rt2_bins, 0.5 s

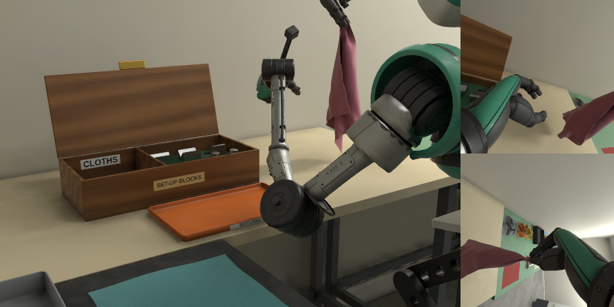R 557 -72 393, -27 -51 -82, 81 -58 9, 0, tips 16 40 125, 24 49 125, 6 46 124, -10 43 56, -22 42 51. L 551 118 226, 24 -85 -47, -97 -26 -2, 36, tips 15 -21 125, 24 -73 126, 6 -73 126, -10 -41 66, -22 -39 60. Base. Camera -514 946 434, 82 -50 -27, -52 -85 -1

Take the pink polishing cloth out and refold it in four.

0 134 130 127 120 116 127 255 128 128 128 128 128 128 128 128 128 128 128 128 128 128 128 115 107 120 131 123 171 159 128 128 128 128 128 128 128 128 128 128 128 128 128 128 128 128 128 128
